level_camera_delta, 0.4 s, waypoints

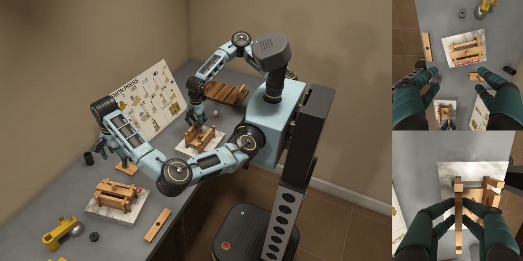R -16 1015 1164, -1 100 -7, 87 -2 -50, 5, tips 19 -9 130, 19 12 130, -19 12 131, -19 -9 131. L -292 831 782, 0 100 0, -87 0 49, 70, tips 19 43 131, 19 -43 131, -19 -43 131, -19 43 131. Base. Camera 1113, -1 67 74, 100 1 0

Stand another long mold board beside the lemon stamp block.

R501512499500500500495t500520489i500468478m500466478r500533478 L500500500500500500499t500500500m500500500r500500500 B500500500
